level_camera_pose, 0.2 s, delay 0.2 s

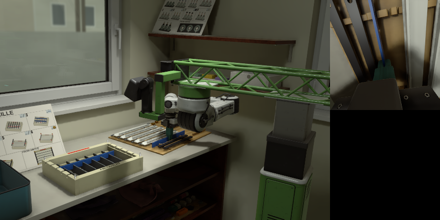R 46 642 1883, 0 100 0, -79 0 61, 3. Base. Camera 678, 1 25 97, 100 -3 0
R512660721500600500421500561003 B500500500

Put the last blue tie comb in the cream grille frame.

R504647716500600501420500560000
